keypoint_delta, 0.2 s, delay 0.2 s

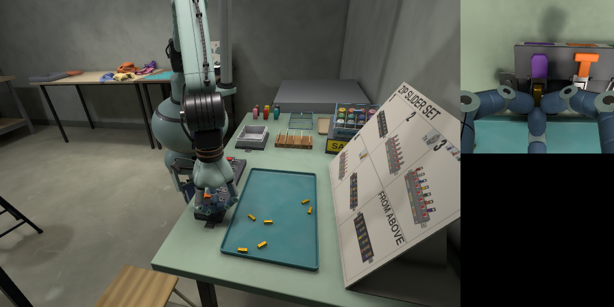R -64 404 462, 0 100 1, 70 0 71, 5, tips 0 -12 133, 11 6 133, -6 3 132. Base. Camera 433, -4 48 88, 100 8 0

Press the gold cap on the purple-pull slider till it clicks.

R500500500503500503497500497t500503499i496498498m501500499 B500500500
